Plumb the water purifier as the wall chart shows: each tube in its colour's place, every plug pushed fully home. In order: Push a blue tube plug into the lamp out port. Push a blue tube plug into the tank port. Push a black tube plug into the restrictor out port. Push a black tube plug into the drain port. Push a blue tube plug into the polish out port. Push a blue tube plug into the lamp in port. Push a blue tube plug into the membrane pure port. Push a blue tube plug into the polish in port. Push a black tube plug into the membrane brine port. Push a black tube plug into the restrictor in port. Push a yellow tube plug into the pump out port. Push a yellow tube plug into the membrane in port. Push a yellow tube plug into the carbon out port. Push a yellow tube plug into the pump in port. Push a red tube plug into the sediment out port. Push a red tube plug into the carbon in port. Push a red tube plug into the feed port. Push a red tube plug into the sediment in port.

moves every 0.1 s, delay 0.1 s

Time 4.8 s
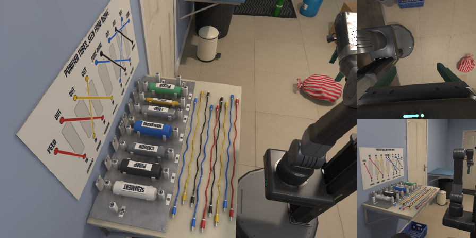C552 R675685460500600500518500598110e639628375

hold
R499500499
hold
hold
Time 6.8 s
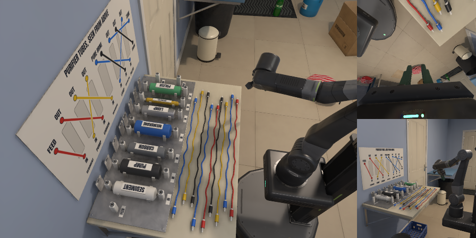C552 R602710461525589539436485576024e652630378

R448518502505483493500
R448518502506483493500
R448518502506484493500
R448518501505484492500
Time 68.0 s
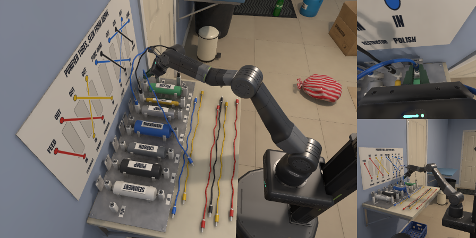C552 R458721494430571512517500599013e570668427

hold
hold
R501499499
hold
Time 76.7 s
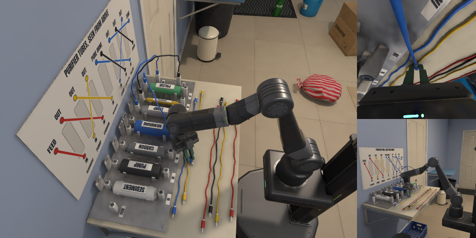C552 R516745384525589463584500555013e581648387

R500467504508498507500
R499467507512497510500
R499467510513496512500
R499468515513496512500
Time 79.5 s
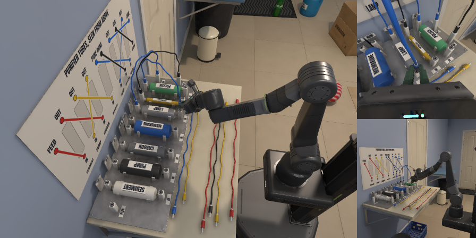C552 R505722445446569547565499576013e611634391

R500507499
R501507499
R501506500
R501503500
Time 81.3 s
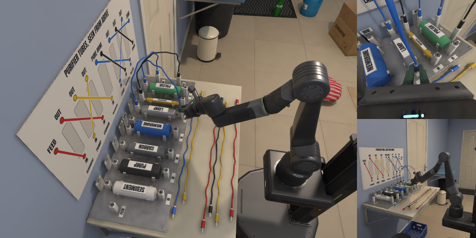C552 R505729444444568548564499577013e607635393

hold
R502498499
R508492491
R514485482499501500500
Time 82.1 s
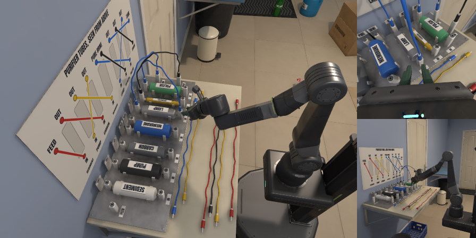C552 R511722434449574544568504573025e617632388

R508495460484508494500
R507496459484508494500
R504497459484508494500
R502498459484508494500
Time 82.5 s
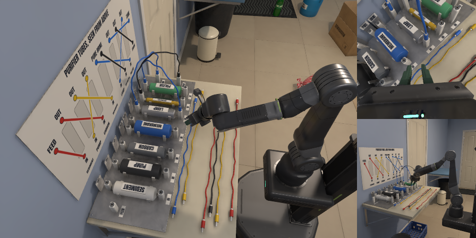C552 R515720416460587530577514562025e621631385

R500500460484508494500
R498501460484508494500
R495503459484508494500
R493504460484508494500
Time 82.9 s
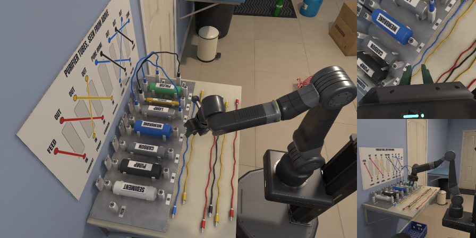C552 R515720399470595513585520548025e618632383

R492504460484508494500
R492505461484509494500
R492505461484509494500
R491505461484508495500
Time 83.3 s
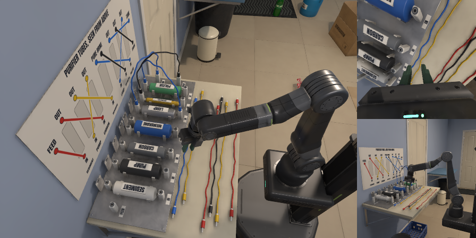C552 R511722381479598493592522532025e611634381

R491504461484508495500
R491504461484508494500
R491504461484508494500
R491504461484508495500
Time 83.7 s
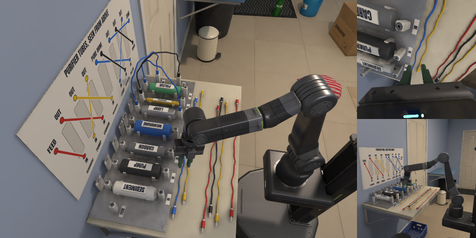C552 R507724363485595472597519515025e603637379

R491503461484508495500
R491503462484508495500
R491506463484508495500
R491509463484508495500
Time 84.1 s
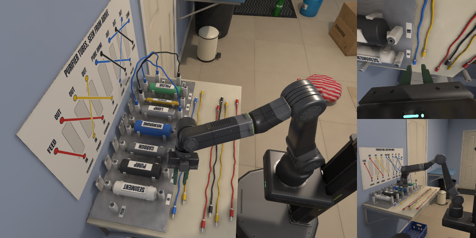C552 R503726346488587452599513499025e597640376

R491513466484509495500
R493518472485508495500
R496520483489506496500
R498519492493504498500
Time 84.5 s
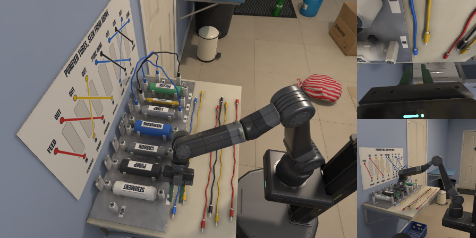C552 R499732331488575435599503485025e589644374

R500511497
R500504500
hold
hold
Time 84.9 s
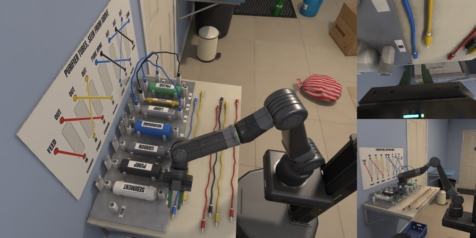C552 R498737328487571431598500482025e586646374

hold
R501508500
R501516500500501500500
R501516500
R502510500
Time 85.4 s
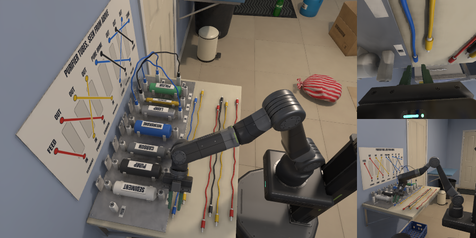C552 R498741328487571431598500481025e584647373

R505504499
R508501499
R506500500
R503502500
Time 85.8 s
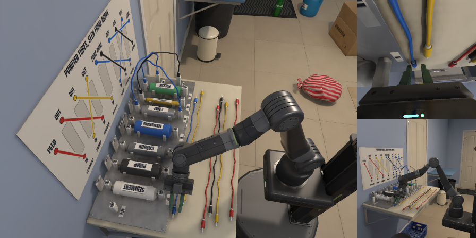C552 R500744328486571431598500481025e584647373

R501504500
R501505500
R501503501
hold
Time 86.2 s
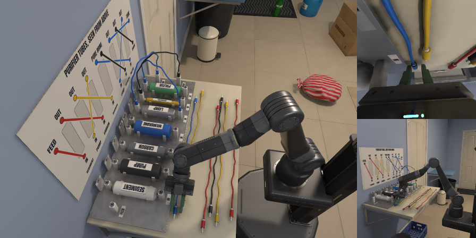C552 R500746328486571431598500481025e583647373

hold
R501499500500500500475
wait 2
R501499501
hold
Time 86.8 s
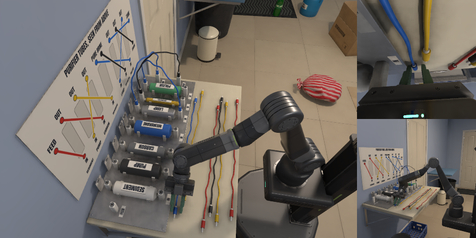C552 R500746328487571431598500481024e583647373

hold
R501497499501500500500
R500486495502499500500
R499474489503498501500
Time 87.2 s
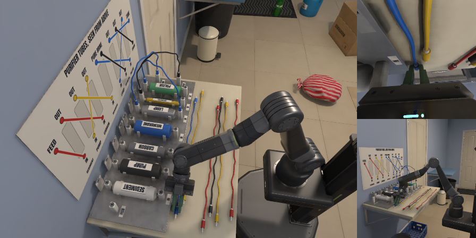C552 R500746328487571431598500481013e583647373

R498463484508496503500
R497457480513494505500
R496455477516492505500
R494458476517492505500
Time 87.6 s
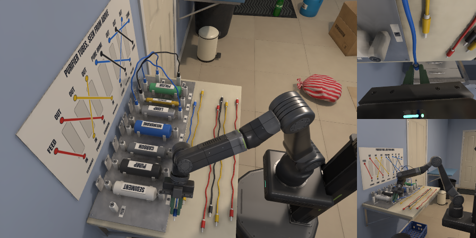C552 R499731321488579440599506487013e590644369

R486468482516492505500
R477478492516492506500
R469487514516492506500
R466492534516492505500
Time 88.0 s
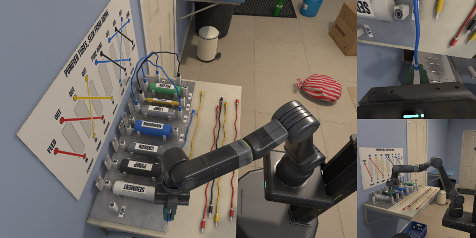C552 R492717313487591460599515503013e588647361

R464494545516492505500
R465495545516492505500
R466495546516492506500
R467495547516492506500
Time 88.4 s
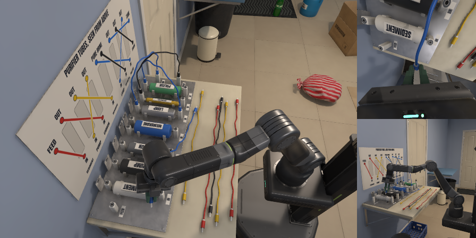C552 R476714330484597481596519519013e577655360

R468495548517492505500
R468496548517492505500
R469496548517492506500
R470496550517492506500
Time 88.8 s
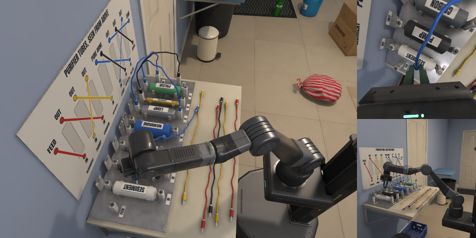C552 R461712351478597503591520536013e566664361

R472497551516492506500
R475498552516492506500
R479498553517491506500
R483500555517491505500
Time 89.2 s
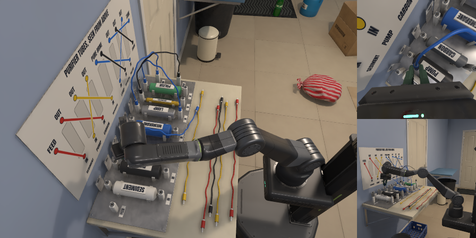C552 R449711373468592523585516551013e558671365

R490503556516492505500
R496505556516492506500
R501507553516492506500
R504510548515493505500
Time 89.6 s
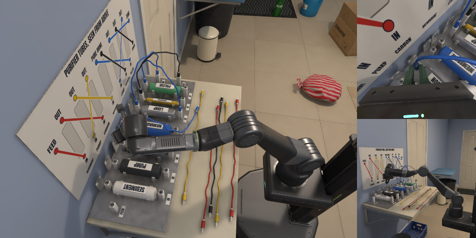C552 R443712398458581541576508564013e560667373

R504512539510495504500
R504512530506497502500
R504512523
R503511516
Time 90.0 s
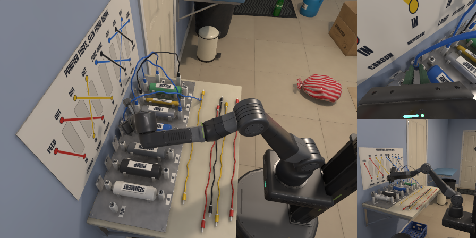C552 R444718415450571550571500571013e564662380

R502506509
R502502503
hold
R501499500
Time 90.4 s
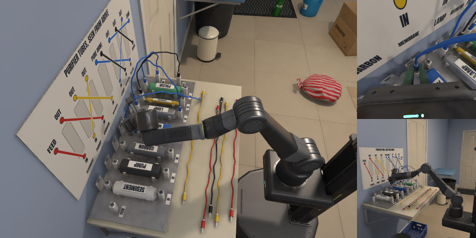C552 R445721420450571550571500571013e564662382

hold
hold
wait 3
R500503500501499500500
R499508500502498500500
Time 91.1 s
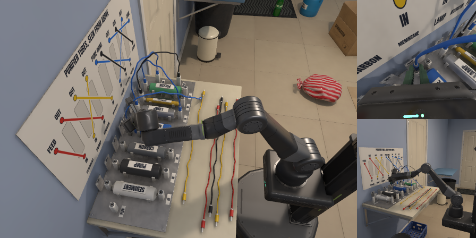C552 R445721420450571550571500571013e564662382

R500510500
R501510500
R501511500
R501513501
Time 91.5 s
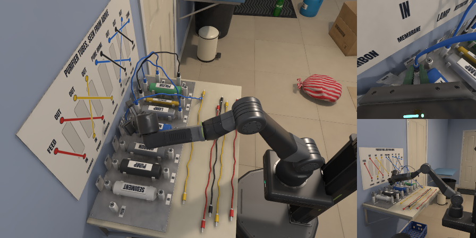C552 R444725420449570550569498572013e563663382

R500516502
R500516502
R500516502
hold
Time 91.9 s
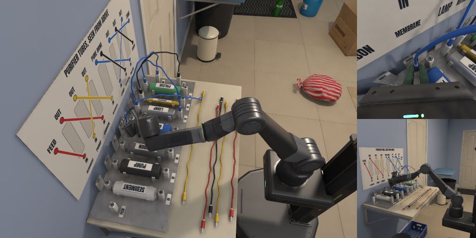C552 R444729420448569551569499572013e562664382

hold
R501506501
R502501500499500498512
R502500500
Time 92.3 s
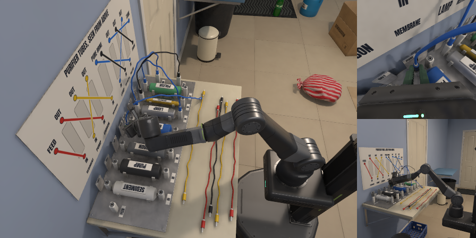C552 R444729420448569551569499572013e562664382

hold
hold
hold
hold
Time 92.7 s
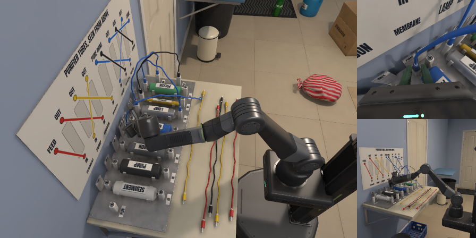C552 R444729420449570551569498572025e562664382

R502497498
R509490492
R516482485500499499500
R522475480500493496500
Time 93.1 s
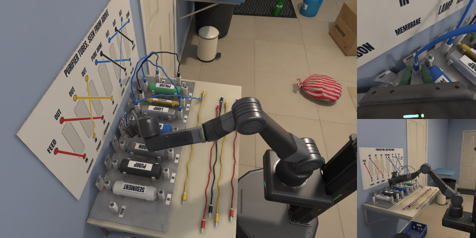C552 R446727418449570550569498572025e564662381

R525473477501487493500
R526472475502485492500
R526473475501485491500
R528473478501484490500
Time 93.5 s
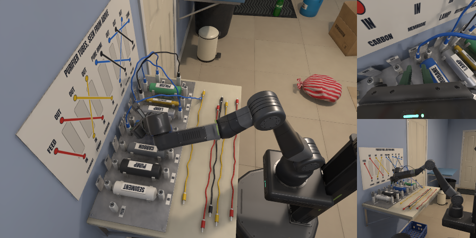C552 R456716408448573543556492582025e575652378

R532474483501484490500
R537479494501484491500
R540485505501484491500
R540490515501484491500
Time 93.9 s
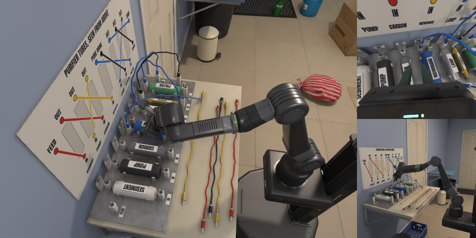C552 R470706401449580532533483593025e590643379

R539495521502484491500
R537500525502484491500
R536502528501485490500
R534504530501485490500
